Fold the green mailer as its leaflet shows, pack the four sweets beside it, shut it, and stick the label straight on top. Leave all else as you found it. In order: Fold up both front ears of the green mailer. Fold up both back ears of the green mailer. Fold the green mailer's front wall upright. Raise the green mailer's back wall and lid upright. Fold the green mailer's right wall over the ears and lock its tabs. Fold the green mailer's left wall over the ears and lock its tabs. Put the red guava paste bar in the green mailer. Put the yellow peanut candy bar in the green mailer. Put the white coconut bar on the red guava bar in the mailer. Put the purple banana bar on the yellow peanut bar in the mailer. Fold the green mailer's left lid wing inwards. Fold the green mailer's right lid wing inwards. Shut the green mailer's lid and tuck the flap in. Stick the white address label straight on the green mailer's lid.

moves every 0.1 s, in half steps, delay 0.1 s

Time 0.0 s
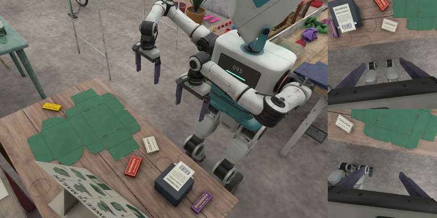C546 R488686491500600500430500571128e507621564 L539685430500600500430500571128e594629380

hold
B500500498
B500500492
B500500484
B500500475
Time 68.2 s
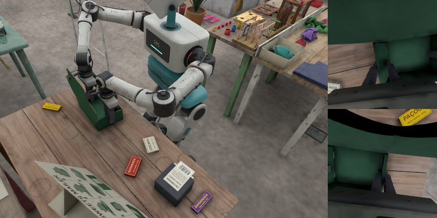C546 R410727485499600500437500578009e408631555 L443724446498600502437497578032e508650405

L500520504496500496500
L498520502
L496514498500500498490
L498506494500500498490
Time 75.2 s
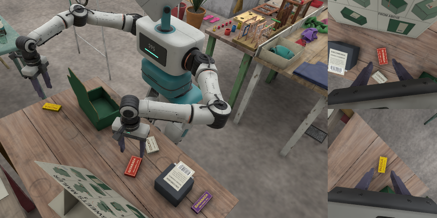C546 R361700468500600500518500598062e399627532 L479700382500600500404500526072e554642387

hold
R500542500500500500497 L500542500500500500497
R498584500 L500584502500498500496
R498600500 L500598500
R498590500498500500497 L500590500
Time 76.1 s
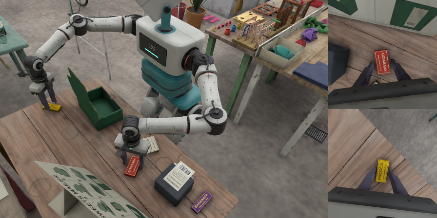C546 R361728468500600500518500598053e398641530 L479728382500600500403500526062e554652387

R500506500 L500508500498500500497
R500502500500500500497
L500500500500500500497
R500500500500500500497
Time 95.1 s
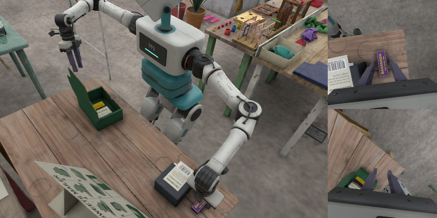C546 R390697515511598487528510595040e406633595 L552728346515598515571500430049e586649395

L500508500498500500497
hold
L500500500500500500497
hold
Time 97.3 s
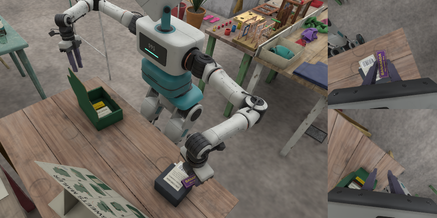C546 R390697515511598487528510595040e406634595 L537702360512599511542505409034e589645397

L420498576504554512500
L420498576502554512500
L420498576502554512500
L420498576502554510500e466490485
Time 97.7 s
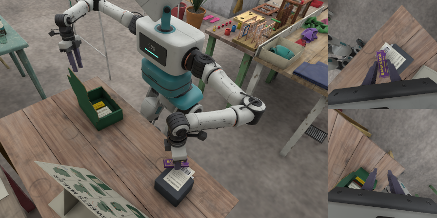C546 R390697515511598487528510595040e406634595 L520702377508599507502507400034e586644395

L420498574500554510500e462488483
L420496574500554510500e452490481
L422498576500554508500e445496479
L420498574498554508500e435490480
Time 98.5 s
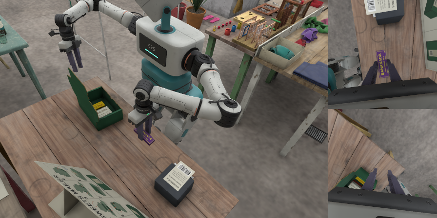C546 R390697515511598487528510595040e406634595 L486701409500600501427500432034e558641387

L420500574494554506500
L420500574494556506500
L422500572494556506500e404492513
L422500574494554504500e401490521
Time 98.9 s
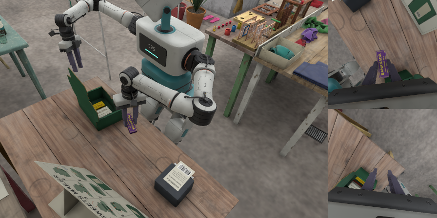C546 R390697515511598487528510595040e406634595 L468701425496600497406495468034e535639389

L420500574494554504500e399490531
L420502574492556504500
L420502572492556504500
L420502572492556504500
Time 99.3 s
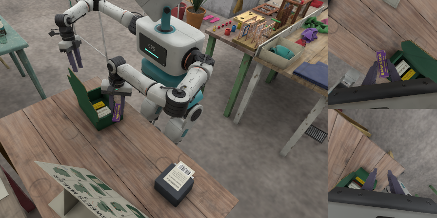C546 R390698515511598487528510595040e406634595 L451702442492599494401493510034e513638397

L420502572490556504500
L420502572488556502500
L420502572488556502500
L420502572490556502500
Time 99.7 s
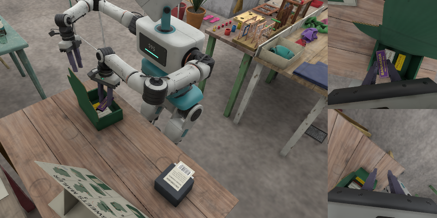C546 R390697515511598487528510595040e406634595 L434703458488599489414495550034e495637412

L422508570490554502500
L434530556490544502500
L451558541492532502500
L473584521496518502500
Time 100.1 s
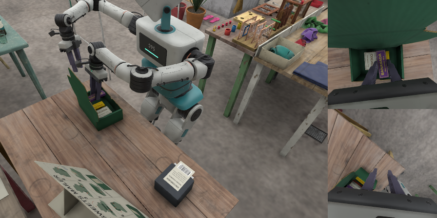C546 R390698515511598487528510595040e406634595 L420709470484598487435500576034e484640427

L492594506
L500570498
L502536498500498500517
L502514498
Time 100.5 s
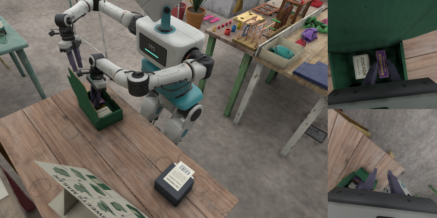C546 R390697515511598487528510595040e406634595 L419724471484598486437500578034e483647428

hold
hold
hold
hold
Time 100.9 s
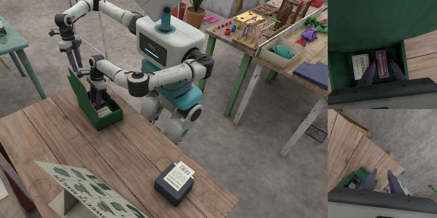C546 R390697515511598487528510595040e406634595 L419724471484598486437500578051e483648428

L500500500
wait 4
L502500502
hold
hold
hold
R497466474500518496500 L500456500
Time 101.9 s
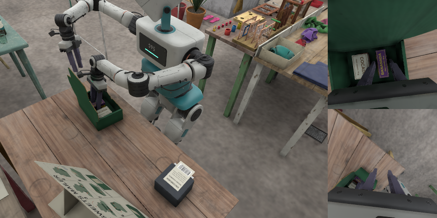C546 R390697515511598487528510595040e406634595 L419725471484598486437500578051e483648428

R491434446500534490500 L502412498502500500507
R490426428500538488500e480444433 L508394494504496500500
R490436420502538488500 L518400488504490500500
R496446414502538488500 L537412479508480502500
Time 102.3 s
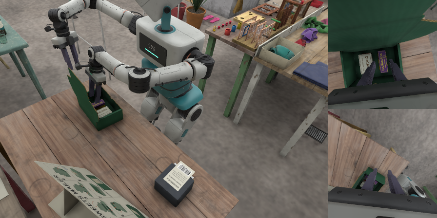C546 R388685503515598484550506586040e402623582 L420707471484598488435499576051e485637425

R504454410500536488500 L555422465512470502500
R514460406500534488500 L563430456516464502500
R522468413502532490500 L565436452516460500500
R517484446500520494500 L564440444518456500500
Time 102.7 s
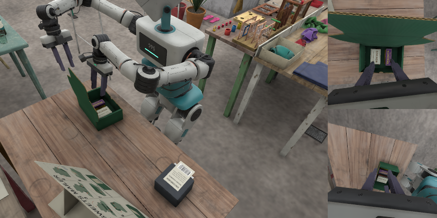C546 R390675483519596482572499570040e400616565 L432690463483598493420490559058e496630412

R506494482 L560444438518454500500
Re504494502 L554450431520452499500
R498500502500500500500 L546456423520450497500
L534464413522446495500
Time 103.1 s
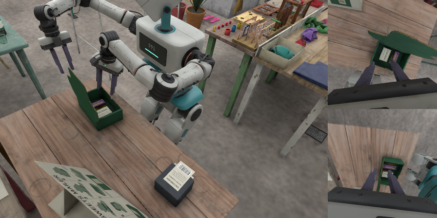C546 R391674479520596480576498565040e401615563 L444678449484599502405484526058e513629399

L520472407524442495500
L499486406524442493500
L476496407522442493500
L454506415520444491500
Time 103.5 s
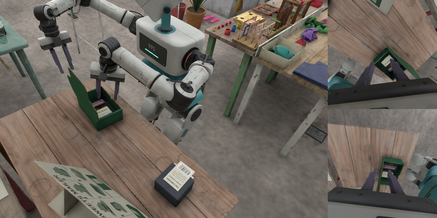C546 R391674479520596481576498565040e401615563 L446673429485598513403487481058e523632394

R500500500 L436514424520448491500
L422522436518454490500
L421524446514460492500
L449516469506476496500
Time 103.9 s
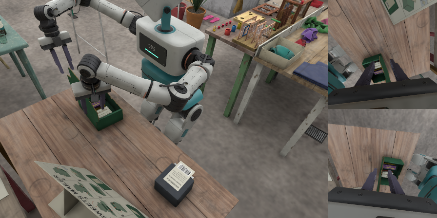C546 R391674479520596481576498565040e401615563 L432676413486596523416501445058e512633399

L480506491
hold
hold
hold
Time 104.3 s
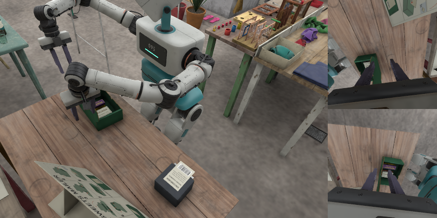C546 R391674479520596481576498565040e401615563 L428677411485596524420502440058e510633400

hold
R512520486
R525540473
R529548467
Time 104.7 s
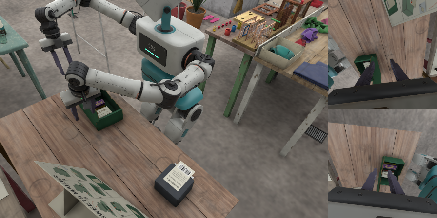C546 R394678476520596481576497565040e400616561 L428677411485596523420502440058e510633400

R527544467
R529544467 L500500500
R527542469498500500460 L500502500
R517526480 L500516502
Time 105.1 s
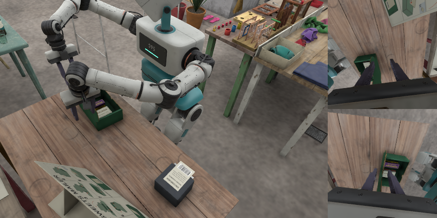C546 R400688469520596481576498565040e399618556 L428677411485596523420502440058e510633400

L500530506
R500500500 L500538506
L500538506
L500538506
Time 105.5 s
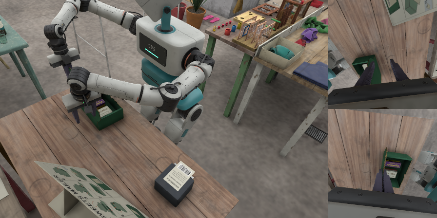C546 R401689468519596480576498565002e399618555 L428685412485596523420502440058e511637399

R500500500500500500500 L502534508
L515522520
L525506533e528498485
L525498541
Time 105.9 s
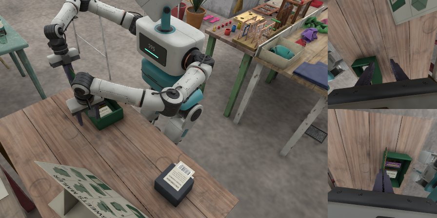C546 R401689468519596480576498565002e399618555 L431689416485596523420502440058e514640396

L519498545
L509498550
L499498554
L495498554
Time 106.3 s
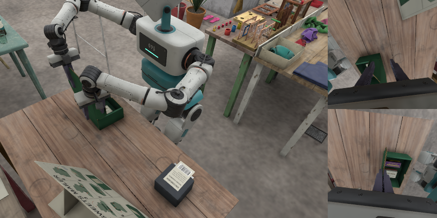C546 R401689468520596480575498566002e399618555 L434689426485596523420502440058e516639396

L493498552
L483498548
L473498541502500500460
L461500529502500500460
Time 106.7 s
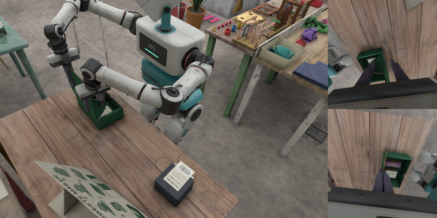C546 R401689468520596480575498566002e399618555 L430689436485596523420502440058e511638399

L456500517500500502460
L470500507500500502500
L488500502
L498500498500498500461
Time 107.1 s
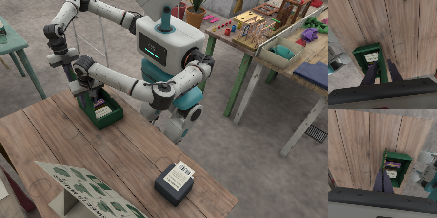C546 R400689468519596480576498565002e399618555 L424689438485596523420502441018e505638402

hold
hold
hold
R502500502500496500520
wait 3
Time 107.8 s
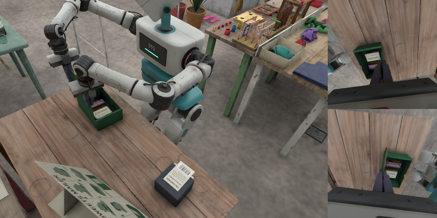C546 R400689468519596480577499564002e399618555 L425689438485596523420502440005e505638402

hold
hold
R488494516500500500536
R465480541500500500500
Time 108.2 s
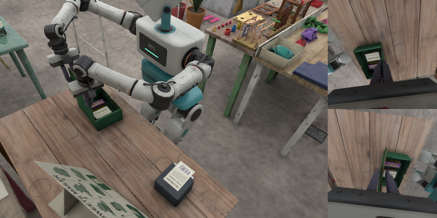C546 R399688469519596480576498565044e399618557 L424689438486596523420502440005e505638403

R448470561500498500500e505498550 L500500498500500502500
R444470567
R440472558500498502500
R437474546
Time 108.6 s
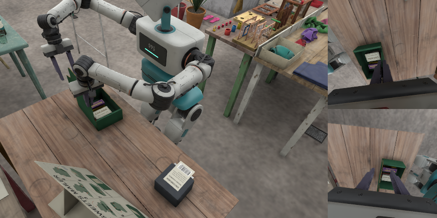C546 R388682482519596479575499566058e400619567 L424689438485596523420502440005e505638402

R431482520
R426498484
R449522459
R491550454
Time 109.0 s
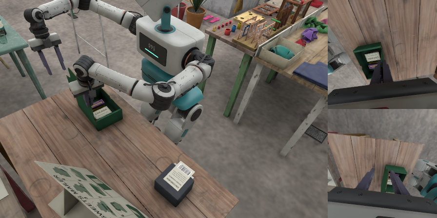C546 R374681481519596480575499566058e398621560 L424689438485596523420502440005e505638402

R525552469e496508486
R540532497e502498518
R546510513
R548502513
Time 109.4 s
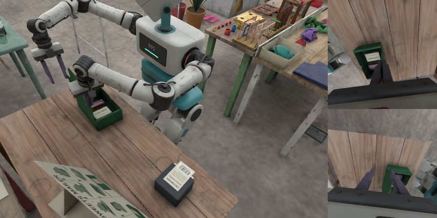C546 R381689479518596480575500566058e398621562 L424689438485596523420502440005e506638402

R552500503 L498500500
R552500493
R552498487
R550498485
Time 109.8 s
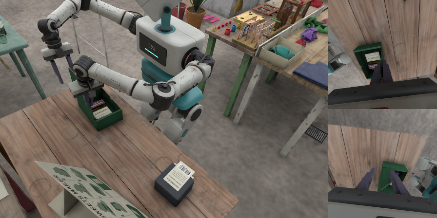C546 R392689479518596480575500566058e399620565 L424689438485596523420502441005e505638402

R547498479
R541498471
R529500461500500498460e503486466
R513502452500500498460
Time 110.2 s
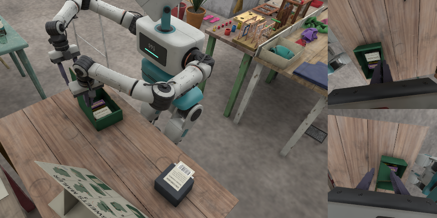C546 R400689473518596480575499566058e399618560 L424689438485596523419502441005e505638402

R503500460498500500460
R501500480498500500460
R498500496500502500476
hold
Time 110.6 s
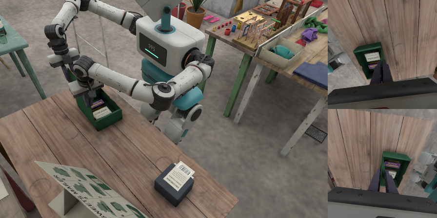C546 R401689467519596480575499566018e399617555 L424689438485596523420502440005e506638402

hold
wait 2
R500500500498500500540 L500500500500498500540
R500500500498500500540 L500500500500498500540
R500500500498500500540 L500500500502500500540
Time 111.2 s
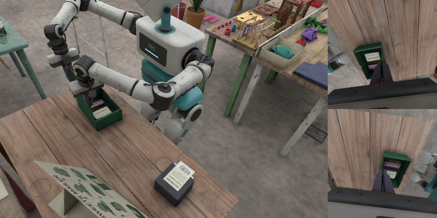C546 R400689468519596480575499566006e399618555 L424689438484596523420501440005e506638402

R500500500498500500536 L500500500502500498540
L500500498500500500529
R500500500500500500500 L500500500
hold
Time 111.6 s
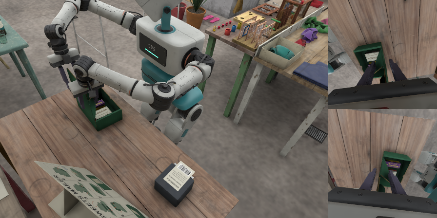C546 R400689468519596480575499566052e399618555 L424689438485596523420502440052e506638402

hold
R500500508 L508500498
R499500524498500502500 L526500495498498502500
R495500538 L538500487496498504500
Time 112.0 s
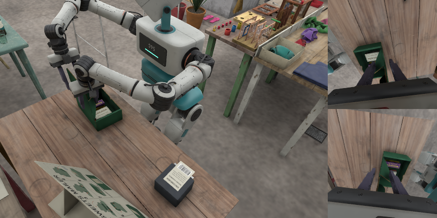C546 R400689469519596480575499566052e399618558 L426689438484596523420501440051e508639400

R489500542 L541500479498498502500
R481500540 L535500473
R475500535 L529502469
R471516521498496500460 L507488466498504500460
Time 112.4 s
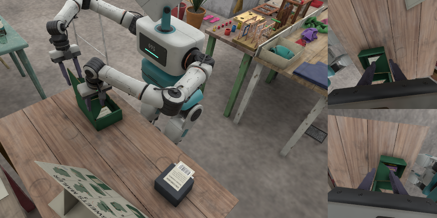C546 R397689478518596479575501566052e399620567 L434689433482596521421499439051e517639395

R468546499494490498460 L475462459492508502460
R464568487492484496460e486532482 L451444461486512504460
R462574483492482496500e487534478 L441440468484514506460
R462572481490484498461e487538476 L442444494486512506472
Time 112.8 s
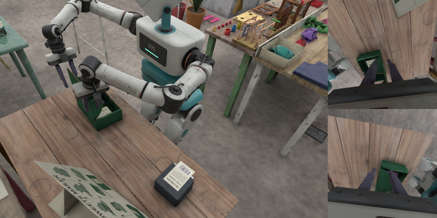C546 R390699477522595476569502572029e397627564 L428680425482597516417494445017e510633400

R464572483490484498500e489542476 L445452531488508504500
R472556487492486500500e492534482 L446458557488508504500
R486526494e496516492 L450460567490508504500
Re500502502 L452460567492508504500
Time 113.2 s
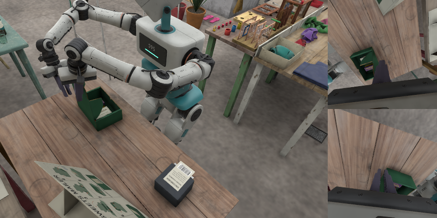C546 R384713474527593473561505579000e395634560 L416670432480598509413487452000e498625412

L452462567492506504500
L461472551492504504500
L481486526
hold
